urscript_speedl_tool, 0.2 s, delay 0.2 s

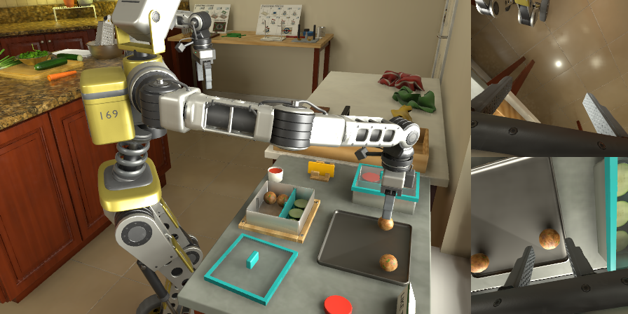R 366 570 813, 0 100 0, 40 0 91, 47. L -127 387 1388, 0 100 0, -32 0 95, 110. Base. Camera 637, -2 45 89, 100 4 0

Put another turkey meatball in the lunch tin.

speedl(in_tool([0.000, 0.001, 0.099, 0.00, 0.00, 0.00]), a=5) # right
rq_move(146) # right
speedl(in_tool([0.000, 0.000, 0.000, 0.00, 0.00, 0.00]), a=5) # left
rq_move(0) # left
set_base([0.000, 0.000, 0.00])
